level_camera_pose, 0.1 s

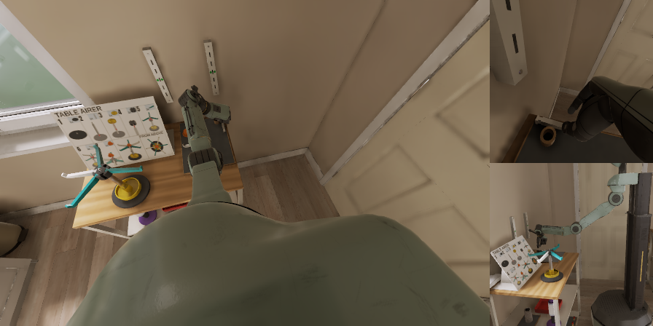R -127 702 719, -3 94 34, 100 1 8, 9, tips 19 36 149, 21 76 151, 8 53 89, -14 49 80. Base. Camera 772, 0 86 52, 100 0 0
R468675430497594534600501508009t500500500i500500500m500500500r500500500 B500500500

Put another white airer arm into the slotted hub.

R468680431497594534600500508010i500501500m500500499r500499499
